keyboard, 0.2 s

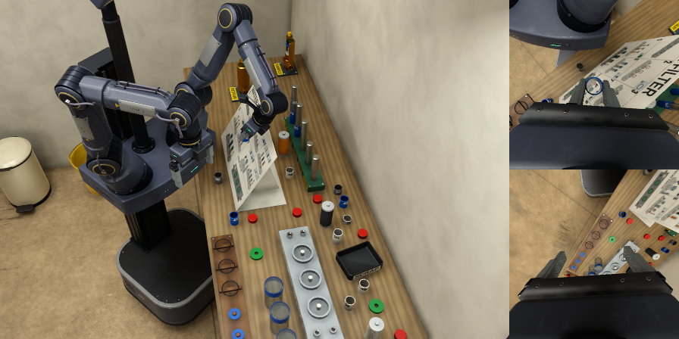R -187 982 916, 0 100 0, 65 0 76, 110. L -54 1161 1261, -45 84 29, 56 1 83, 31. Base. Camera 1416, -1 73 68, 100 2 0

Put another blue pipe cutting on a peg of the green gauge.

L> d28 r31 w19 q7 x31
